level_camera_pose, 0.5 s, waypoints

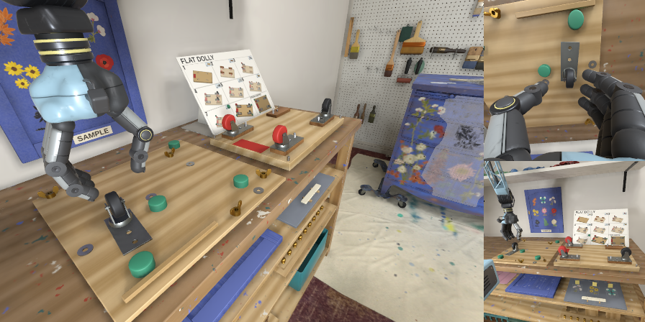R -236 198 339, 0 100 1, -76 1 -66, 61, tips 0 -43 176, 30 41 178, 0 41 178, -30 41 178. Base. Camera 321, -2 48 88, 100 4 0
R441550335500600501424501434061t500500500i500500500m500500500r500500500 B500500500

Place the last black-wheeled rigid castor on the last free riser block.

R438553332499600501426500432060i500501499
